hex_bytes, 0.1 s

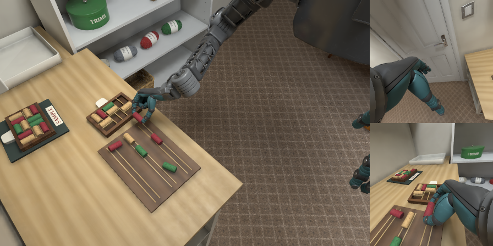R -171 750 568, -46 76 -46, -70 1 72, 27, tips 15 16 125, 15 73 126, 6 44 71, -10 40 63. L 275 363 201, -12 99 1, 35 3 94, 96, tips 15 12 123, 21 -106 124, 4 -106 125, -13 -107 122. Base. Camera 817, 0 82 58, 100 1 0

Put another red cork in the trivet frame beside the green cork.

81591D7E381F80780AE01800800800800800800800800800800800800800800800800800800000800800800800800800800800800800800800800800800
